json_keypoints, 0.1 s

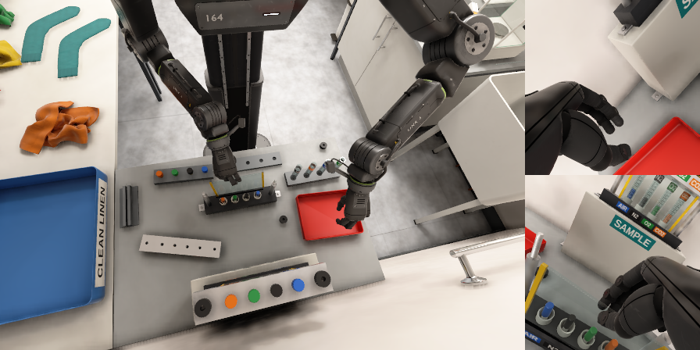R 338 -63 150, 23 20 -95, 97 -2 23, 0, tips 13 32 104, 20 45 105, 6 45 105, -8 35 47, -18 35 43. L 511 204 193, 0 0 -100, -98 17 0, 20, tips 13 -23 104, 20 -56 106, 6 -56 105, -8 -34 55, -18 -33 50. Base. Camera 591 -86 829, -34 14 -93, 20 98 8
{"right": {"points": [311.2, -87.0, 264.5, 328.5, -62.5, 147.8, 348.0, -62.9, 152.4], "thumb": [13.1, 32.3, 103.8], "index": [20.0, 44.6, 105.2], "middle": [5.7, 44.6, 105.4], "ring": [-8.2, 35.3, 46.8], "little": [-18.2, 35.1, 43.0]}, "left": {"points": [510.8, 205.0, 312.6, 491.1, 207.9, 192.6, 530.5, 200.9, 192.6], "thumb": [12.9, -23.3, 104.3], "index": [20.3, -56.0, 105.5], "middle": [5.6, -55.8, 104.9], "ring": [-8.0, -34.1, 55.4], "little": [-18.0, -33.0, 49.9]}, "base": [0.0, 0.0, 0.000]}

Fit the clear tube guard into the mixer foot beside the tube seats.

{"right": {"points": [309.7, -86.9, 261.3, 329.8, -61.7, 145.3, 349.2, -62.0, 150.3], "thumb": [14.7, 42.1, 100.2], "index": [18.3, 40.3, 104.1], "middle": [4.8, 40.4, 103.2], "ring": [-8.3, 35.5, 46.5], "little": [-17.9, 35.1, 43.1]}, "left": {"points": [510.8, 205.0, 312.7, 491.1, 208.0, 192.7, 530.7, 201.0, 192.7], "thumb": [13.0, -23.2, 104.3], "index": [20.3, -56.1, 105.5], "middle": [5.7, -55.9, 104.9], "ring": [-8.0, -34.4, 55.5], "little": [-17.8, -33.1, 49.2]}, "base": [0.1, 0.0, 0.000]}
